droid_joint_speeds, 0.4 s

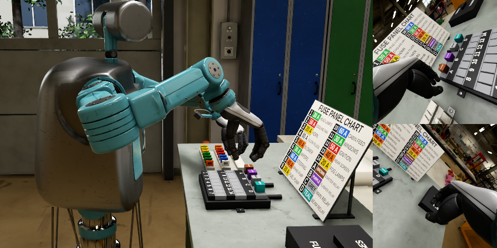R joints 119 84 -94 133 -104 77 -129, 417 -327 245, 0 0 -100, 100 1 0, 27, tips 15 26 124, 21 68 126, 4 68 125. L joints 63 52 -64 123 49 -64 37, 475 148 100, 5 -6 -100, -85 51 -7, 13, tips 15 -33 124, 21 -60 125, 5 -61 125. Torso joints 317. Base. Camera 219 -1284 559, 6 97 -24, 100 -6 1

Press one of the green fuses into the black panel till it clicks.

[0.00, 0.00, 0.00, 0.00, 0.00, 0.00, 0.00, 0.72, 0.000, 0.000, 0.000, 0.000, 0.000, 0.000, 0.000, 0.000, 0.000, 0.00, 0.34, -0.01, -0.09, 0.81, 0.48, -1.13, 0.85, -0.001, 0.009, 0.003, 0.000, -0.010, 0.004, 0.000, -0.005, 0.002, 0.000, 0.000, 0.000, 0.000]
